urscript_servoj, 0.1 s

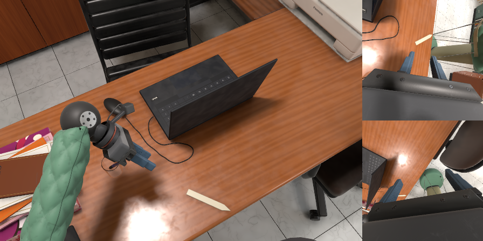R joints 102 25 -85 105 103 -97 81, 687 46 407, 0 0 -100, 0 -100 0, 110. L joints -55 48 64 126 116 -101 -35, 299 591 192, 2 -67 -74, -67 -56 49, 42. Torso joints 633. Camera 45 409 915, 47 16 -87, 28 -96 -2
servoj([1.7770, 0.4419, -1.4801, 1.8249, 1.7950, -1.6927, 1.4056]) # right
rq_move(0) # right
servoj([-0.9526, 0.8405, 1.1178, 2.1979, 2.0164, -1.7702, -0.6041]) # left
rq_move(159) # left
set_torso([0.633])

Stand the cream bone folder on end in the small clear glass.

servoj([-0.9673, 0.8348, 1.0990, 2.2314, 1.9989, -1.7347, -0.4319]) # left
